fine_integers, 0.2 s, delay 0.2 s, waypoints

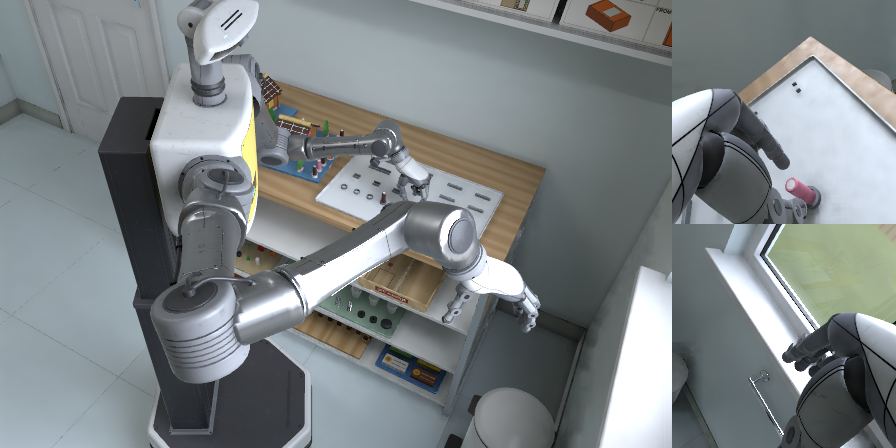R 543 -444 495, 0 0 -100, 100 0 0, 104, tips 9 -10 133, 25 112 135, 7 113 135, -11 113 131. L 577 332 53, 5 -3 -100, -85 52 -5, 18, tips 15 -27 134, 16 -75 136, 7 -47 80, -11 -43 71. Base. Camera 251 -1039 1265, 5 72 -69, 100 -3 4
54308,-44404,49531,-22199,-22191,2,10370,877,-991,13309,2489,11226,13492,652,11269,13534,-1137,11309,13134,57678,33199,5322,-15240,27157,-734,1816,1467,-2683,13407,1601,-7545,13585,659,-4692,7976,-1060,-4340,7124,0,0,0

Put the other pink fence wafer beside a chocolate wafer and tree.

54346,-44344,49536,-22207,-22194,5,10370,878,-985,13311,2491,11222,13493,654,11266,13535,-1140,11305,13136,57694,33228,4429,-15426,27058,-725,1840,1462,-2656,13404,1637,-7434,13510,635,-4720,7875,-1059,-4344,7145,10,-45,-2
